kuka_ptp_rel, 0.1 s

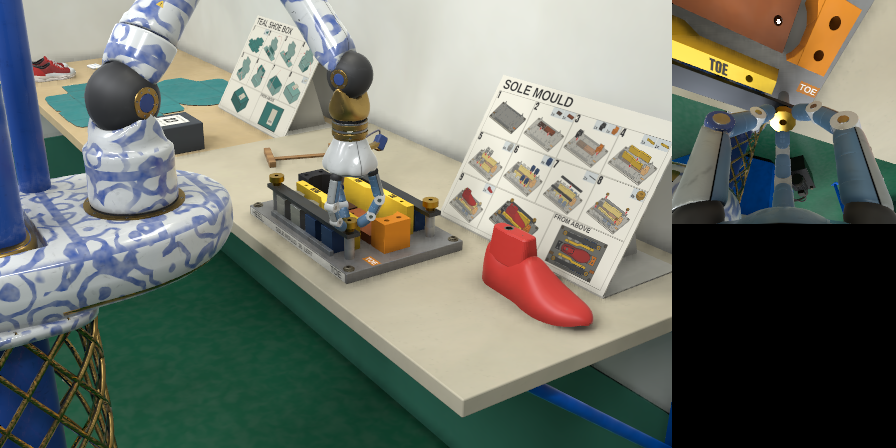R joints -23 36 -49 128 48 37 36, 395 -112 913, -1 1 -100, -14 -99 -1, 24, tips 0 -20 145, 17 9 145, -18 8 146. Torso joints 592. Base. Camera -317 -1254 1487, 47 79 -40, 85 -52 -1

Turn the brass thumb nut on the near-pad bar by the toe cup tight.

PTP_REL {A1 -2.27, A2 2.07, A3 -3.37, A4 -0.36, A5 2.36, A6 2.82, A7 10.73}
GRIP(8.7)
SET_torso({t1 -1.2})
